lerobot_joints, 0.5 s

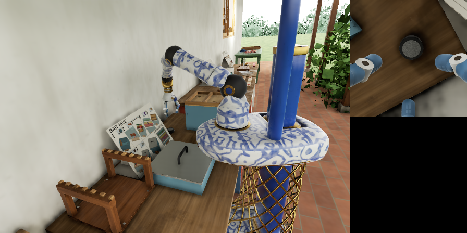R joints 35 62 -40 76 42 57 -83, 356 -479 151, 0 0 -100, 100 0 0, 70, tips 0 -43 147, 37 21 147, -37 21 147. Torso joints 595. Base. Camera 310 818 649, 1 -92 -38, -100 2 -8
{"j1.pos": 35.5, "j2.pos": 61.9, "j3.pos": -39.7, "j4.pos": 76.3, "j5.pos": 42.3, "j6.pos": 56.9, "j7.pos": -83.3, "grip.pos": 49, "thumb_x.pos": 0.0, "thumb_y.pos": -43.0, "thumb_z.pos": 146.9, "index_x.pos": 37.1, "index_y.pos": 21.4, "index_z.pos": 146.7, "middle_x.pos": -37.3, "middle_y.pos": 21.3, "middle_z.pos": 146.5, "t1.pos": 595.2, "forward.pos": 0.0, "left.pos": 0.0, "turn_left.pos": 0.0}

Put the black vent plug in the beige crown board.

{"j1.pos": 38.9, "j2.pos": 71.2, "j3.pos": -33.4, "j4.pos": 73.0, "j5.pos": 44.2, "j6.pos": 48.5, "j7.pos": -89.2, "grip.pos": 49, "thumb_x.pos": 0.0, "thumb_y.pos": -43.0, "thumb_z.pos": 146.9, "index_x.pos": 37.3, "index_y.pos": 21.0, "index_z.pos": 146.6, "middle_x.pos": -37.5, "middle_y.pos": 21.3, "middle_z.pos": 146.5, "t1.pos": 594.3, "forward.pos": 0.1, "left.pos": 0.0, "turn_left.pos": 0.0}
